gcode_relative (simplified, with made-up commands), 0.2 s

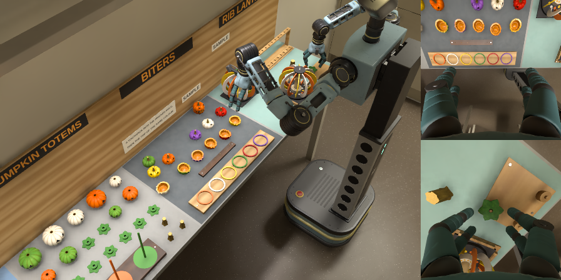R 379 -236 72, 0 0 -100, -86 -51 0, 55, tips 19 -36 131, 19 35 131, -19 35 130, -19 -36 131. L 338 458 340, 0 0 -100, 0 -100 0, 112, tips 19 66 131, 19 -66 131, -19 -66 131, -19 66 131. Base. Camera -385 1499 1514, 44 -50 -75, -76 -64 -2

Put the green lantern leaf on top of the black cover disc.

T1 G91 G1 X0.3 Y-0.9 Z-22.3 A0.0 B-0.1 C0.0 S60.3
